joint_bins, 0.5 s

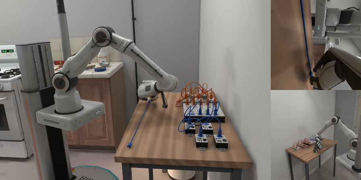R joints -16 42 91 -3 125 102, 436 316 886, -27 78 -56, -95 -31 4, 7, tips 22 46 176, 22 86 178, 9 62 106, -14 57 94, -30 55 85. Torso joints 468. Base. Camera 1065 -901 1347, -49 83 -28, 87 50 -6

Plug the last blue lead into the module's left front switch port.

127 132 127 131 123 129 8 127 130 129 128 125 128 128 128 128 128 128 128 128 128 128 128 128 128 128
